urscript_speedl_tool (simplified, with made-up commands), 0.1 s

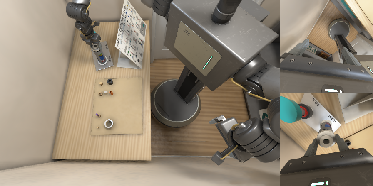R -342 854 636, 0 100 0, 95 0 -32, 58. L 264 574 30, 8 99 7, -42 -3 91, 110. Base. Camera 1045, -5 94 33, 100 5 0

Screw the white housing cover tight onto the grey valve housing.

right: speedl(in_tool([-0.003, -0.010, 0.023, 0.00, 0.00, 0.00]), a=5)
right: rq_move(146)
left: speedl(in_tool([0.000, 0.000, 0.000, 0.00, 0.00, 0.00]), a=5)
left: rq_move(0)
set_base([0.000, 0.000, 0.00])
